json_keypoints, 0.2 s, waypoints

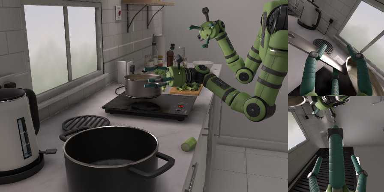R 382 -67 333, 24 97 -7, -92 20 -35, 102. L 551 173 170, 84 54 -2, 29 -42 86, 65. Camera 229 1280 422, 28 -92 -27, -96 -29 0
{"right": {"points": [353.2, -183.0, 341.3, 438.2, -79.4, 353.9, 326.5, -54.5, 311.8]}, "left": {"points": [450.4, 108.1, 172.7, 563.8, 154.7, 206.7, 539.1, 190.6, 133.8]}}

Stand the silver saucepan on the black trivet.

{"right": {"points": [350.5, -183.3, 342.0, 435.4, -79.6, 354.9, 323.8, -54.7, 312.5]}, "left": {"points": [458.5, 123.3, 176.6, 570.1, 172.3, 211.7, 549.1, 203.6, 138.9]}}
